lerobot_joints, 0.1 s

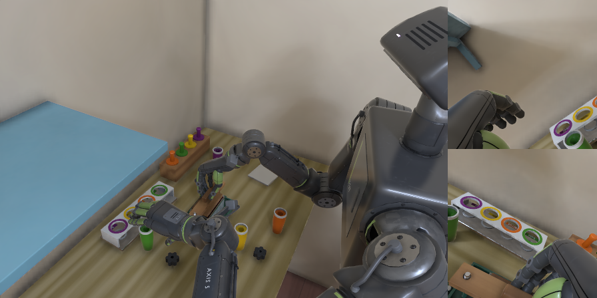R joints 10 13 -10 122 13 -87 32, 464 -163 106, 6 27 -96, 99 -15 2, 11, tips 15 32 125, 22 58 126, 4 59 125, -13 59 121, -28 54 110. L joints 55 40 -79 120 -5 -65 77, 518 60 173, 51 -14 -85, -82 21 -53, 82, tips 15 2 125, 21 -95 126, 4 -96 126, -13 -96 122, -27 -94 107. Torso joints 426. Base. Camera 218 567 817, 22 -79 -58, -95 -30 5
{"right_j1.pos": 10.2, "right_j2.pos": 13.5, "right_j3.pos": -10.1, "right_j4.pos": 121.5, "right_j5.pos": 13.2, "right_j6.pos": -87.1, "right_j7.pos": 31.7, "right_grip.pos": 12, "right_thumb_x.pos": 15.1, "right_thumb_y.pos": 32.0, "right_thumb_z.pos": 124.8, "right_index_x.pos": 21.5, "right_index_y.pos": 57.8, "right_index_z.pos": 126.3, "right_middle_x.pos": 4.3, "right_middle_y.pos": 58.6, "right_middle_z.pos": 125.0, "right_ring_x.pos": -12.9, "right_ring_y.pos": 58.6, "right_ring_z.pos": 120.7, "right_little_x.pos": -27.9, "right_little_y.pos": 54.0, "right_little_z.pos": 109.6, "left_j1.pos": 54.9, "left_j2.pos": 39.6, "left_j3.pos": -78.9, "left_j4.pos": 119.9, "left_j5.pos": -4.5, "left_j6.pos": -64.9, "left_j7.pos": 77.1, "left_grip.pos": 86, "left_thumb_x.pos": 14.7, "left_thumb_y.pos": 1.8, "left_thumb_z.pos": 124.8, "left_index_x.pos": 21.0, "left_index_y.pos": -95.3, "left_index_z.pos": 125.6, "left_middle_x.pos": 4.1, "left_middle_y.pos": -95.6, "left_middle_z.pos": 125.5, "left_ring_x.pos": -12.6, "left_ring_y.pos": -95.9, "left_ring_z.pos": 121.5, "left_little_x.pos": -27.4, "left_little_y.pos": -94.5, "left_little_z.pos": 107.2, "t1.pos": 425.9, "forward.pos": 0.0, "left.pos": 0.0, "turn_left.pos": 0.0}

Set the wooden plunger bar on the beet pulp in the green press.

{"right_j1.pos": 9.5, "right_j2.pos": 13.5, "right_j3.pos": -10.2, "right_j4.pos": 121.2, "right_j5.pos": 12.9, "right_j6.pos": -86.1, "right_j7.pos": 31.6, "right_grip.pos": 0, "right_thumb_x.pos": 16.1, "right_thumb_y.pos": 48.3, "right_thumb_z.pos": 119.8, "right_index_x.pos": 20.4, "right_index_y.pos": 47.7, "right_index_z.pos": 123.0, "right_middle_x.pos": 4.4, "right_middle_y.pos": 55.4, "right_middle_z.pos": 123.8, "right_ring_x.pos": -12.8, "right_ring_y.pos": 57.1, "right_ring_z.pos": 120.1, "right_little_x.pos": -27.9, "right_little_y.pos": 54.0, "right_little_z.pos": 109.6, "left_j1.pos": 54.9, "left_j2.pos": 39.6, "left_j3.pos": -78.9, "left_j4.pos": 119.9, "left_j5.pos": -4.5, "left_j6.pos": -64.9, "left_j7.pos": 77.1, "left_grip.pos": 86, "left_thumb_x.pos": 14.7, "left_thumb_y.pos": 2.5, "left_thumb_z.pos": 124.7, "left_index_x.pos": 21.0, "left_index_y.pos": -95.1, "left_index_z.pos": 125.6, "left_middle_x.pos": 4.1, "left_middle_y.pos": -96.1, "left_middle_z.pos": 125.6, "left_ring_x.pos": -12.6, "left_ring_y.pos": -96.6, "left_ring_z.pos": 121.4, "left_little_x.pos": -27.8, "left_little_y.pos": -96.9, "left_little_z.pos": 105.6, "t1.pos": 425.9, "forward.pos": 0.0, "left.pos": -0.2, "turn_left.pos": 0.0}
